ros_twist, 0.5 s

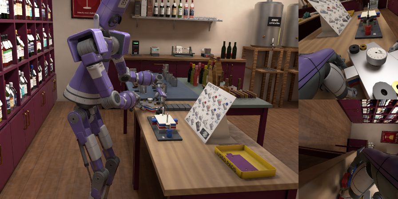R 193 325 20, 48 66 -58, -81 59 0, 27, tips 15 18 124, 15 76 125, 7 43 74, -10 40 66. L 280 448 25, -22 -30 -93, -81 58 0, 27, tips 15 -18 125, 15 -76 125, 6 -44 74, -10 -40 66. Base. Camera 772 -1634 618, -25 94 -25, 96 27 4

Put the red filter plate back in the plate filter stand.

right_twist: {linear: {x: 0.005, y: 0.005, z: -0.005}, angular: {x: 0.00, y: 0.00, z: 0.00}}
right_gripper: {position: 0.024}
right_thumb: {thumb_x: 0.000, thumb_y: 0.006, thumb_z: 0.000}
right_index: {index_x: 0.000, index_y: -0.005, index_z: 0.000}
right_middle: {middle_x: 0.000, middle_y: 0.000, middle_z: 0.000}
right_ring: {ring_x: 0.000, ring_y: 0.000, ring_z: 0.000}
left_twist: {linear: {x: -0.001, y: -0.003, z: -0.007}, angular: {x: 0.00, y: 0.00, z: 0.00}}
left_gripper: {position: 0.024}
left_thumb: {thumb_x: 0.000, thumb_y: -0.008, thumb_z: 0.000}
left_index: {index_x: 0.000, index_y: 0.004, index_z: 0.000}
left_middle: {middle_x: 0.000, middle_y: 0.000, middle_z: 0.000}
left_ring: {ring_x: 0.000, ring_y: 0.000, ring_z: 0.000}
cmd_vel: {linear: {x: 0.000, y: 0.000}, angular: {z: 0.000}}
